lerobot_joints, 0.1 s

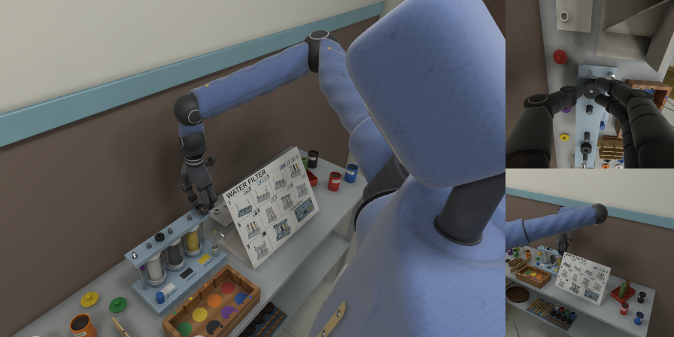R joints 110 58 -120 116 -74 3 -20, 656 -395 1065, 0 0 -100, -97 25 0, 17, tips 0 -20 176, 15 18 178, -15 19 177. Torso joints 845. Base. Camera 148 291 1822, 34 -74 -58, -91 -42 2
{"j1.pos": 110.0, "j2.pos": 58.4, "j3.pos": -120.1, "j4.pos": 116.3, "j5.pos": -74.2, "j6.pos": 3.2, "j7.pos": -19.8, "grip.pos": 11, "thumb_x.pos": 0.0, "thumb_y.pos": -20.3, "thumb_z.pos": 175.9, "index_x.pos": 15.2, "index_y.pos": 18.4, "index_z.pos": 177.6, "middle_x.pos": -15.2, "middle_y.pos": 19.3, "middle_z.pos": 177.4, "t1.pos": 844.6, "forward.pos": 0.0, "left.pos": 0.0, "turn_left.pos": 0.0}

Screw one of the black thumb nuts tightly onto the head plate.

{"j1.pos": 109.4, "j2.pos": 58.6, "j3.pos": -119.2, "j4.pos": 116.2, "j5.pos": -74.8, "j6.pos": 3.2, "j7.pos": 4.1, "grip.pos": 1, "thumb_x.pos": 0.0, "thumb_y.pos": -10.0, "thumb_z.pos": 172.3, "index_x.pos": 15.2, "index_y.pos": 9.0, "index_z.pos": 174.5, "middle_x.pos": -15.2, "middle_y.pos": 9.1, "middle_z.pos": 173.8, "t1.pos": 842.9, "forward.pos": 0.0, "left.pos": 0.0, "turn_left.pos": 0.0}
